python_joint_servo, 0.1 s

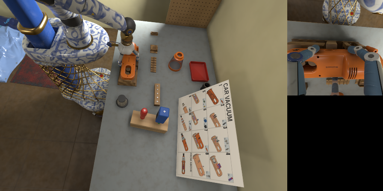R joints 84 39 75 130 -44 54 -42, 354 -109 854, -8 6 -99, 45 89 2, 99, tips 0 -54 147, 40 22 147, -63 36 146. Torso joints 470. Base. Camera 433 -708 1582, 6 44 -90, 100 4 8
arm.servo_j([1.459, 0.675, 1.313, 2.266, -0.770, 0.947, -0.742])
arm.gripper.move(0.099)
arm.move_thumb(0.000, -0.054, 0.147)
arm.move_index(0.040, 0.022, 0.147)
arm.move_middle(-0.063, 0.036, 0.146)
torso.move(0.470)
base.move(0.000, 0.000, 0.000)

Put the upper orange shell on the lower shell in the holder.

arm.servo_j([1.448, 0.677, 1.309, 2.260, -0.770, 0.951, -0.740])
arm.gripper.move(0.104)
arm.move_thumb(0.000, -0.065, 0.144)
arm.move_index(0.040, 0.023, 0.147)
arm.move_middle(-0.060, 0.035, 0.147)
